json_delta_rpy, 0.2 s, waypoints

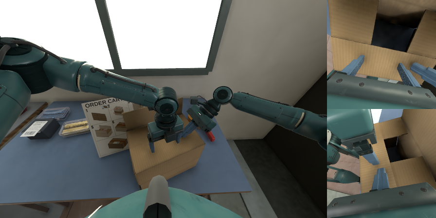R 411 -99 219, -23 63 -74, 94 34 0, 0. L 368 -19 216, 0 0 -100, 35 -94 0, 94. Base. Head -2 41. Camera 113 -3 617, 75 -3 -66, -4 -100 0

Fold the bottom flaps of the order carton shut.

{"right": {"position": {"x": -0.9, "y": -1.0, "z": -3.3}, "rotation": {"roll": -0.2, "pitch": 0.1, "yaw": 0.1}}, "left": {"position": {"x": -0.1, "y": 0.8, "z": -7.0}, "rotation": {"roll": 0.0, "pitch": 0.1, "yaw": 0.0}}, "base": {"forward": -0.1, "left": 0.1, "turn_left": 0.0}}
